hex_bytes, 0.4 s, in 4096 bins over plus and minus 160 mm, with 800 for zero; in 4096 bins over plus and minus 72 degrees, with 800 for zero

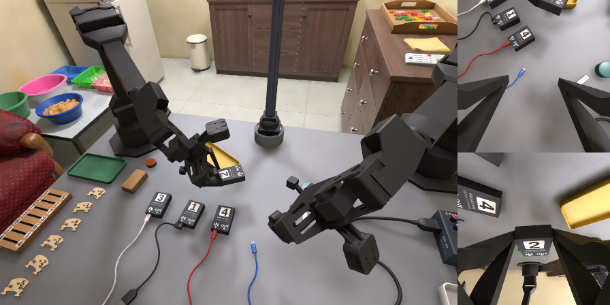R -56 485 433, 53 84 11, -22 1 98, 44. L 82 434 270, -39 86 33, 76 10 64, 66. Camera 563, -5 68 73, 100 7 0

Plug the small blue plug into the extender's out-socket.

98BAA570A8F18019826548465D0B4473B72F952000
